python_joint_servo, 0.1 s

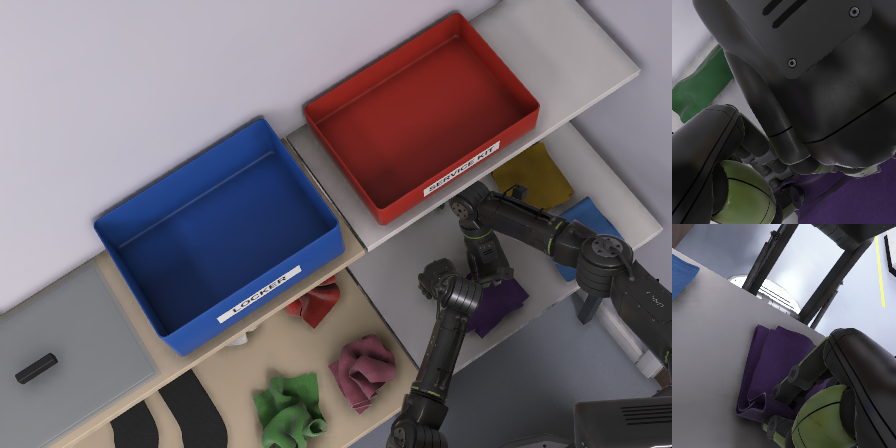R joints 65 9 -74 31 84 -102 -147, 508 -155 27, 8 -1 -100, -98 19 -8, 0, tips 16 32 123, 21 47 125, 6 48 125, -13 50 122, -28 50 110. L joints 44 0 -59 70 17 -74 45, 522 -56 24, -14 4 -99, -97 19 15, 0, tips 17 -35 124, 22 -50 125, 5 -46 124, -13 -49 122, -28 -51 109. Torso joints 469. Base. Camera 51 321 1932, 36 -13 -92, -55 -83 -10
right.servo_j([1.127, 0.150, -1.288, 0.549, 1.471, -1.781, -2.564])
right.gripper.move(0.000)
right.move_thumb(0.016, 0.032, 0.123)
right.move_index(0.021, 0.047, 0.125)
right.move_middle(0.006, 0.048, 0.125)
right.move_ring(-0.013, 0.050, 0.122)
right.move_little(-0.028, 0.050, 0.110)
left.servo_j([0.765, 0.002, -1.036, 1.221, 0.290, -1.294, 0.783])
left.gripper.move(0.000)
left.move_thumb(0.017, -0.035, 0.124)
left.move_index(0.022, -0.050, 0.125)
left.move_middle(0.005, -0.046, 0.124)
left.move_ring(-0.013, -0.049, 0.122)
left.move_little(-0.028, -0.051, 0.109)
torso.move(0.469)
base.move(0.000, 0.000, 0.000)

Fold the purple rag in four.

right.gripper.move(0.024)
right.move_thumb(0.015, 0.023, 0.124)
right.move_index(0.021, 0.070, 0.126)
right.move_middle(0.004, 0.067, 0.125)
right.move_ring(-0.013, 0.070, 0.122)
right.move_little(-0.029, 0.073, 0.110)
left.servo_j([0.765, 0.003, -1.036, 1.221, 0.290, -1.295, 0.782])
left.gripper.move(0.023)
left.move_thumb(0.015, -0.023, 0.125)
left.move_index(0.022, -0.070, 0.126)
left.move_middle(0.004, -0.069, 0.126)
left.move_ring(-0.014, -0.071, 0.122)
left.move_little(-0.028, -0.072, 0.109)
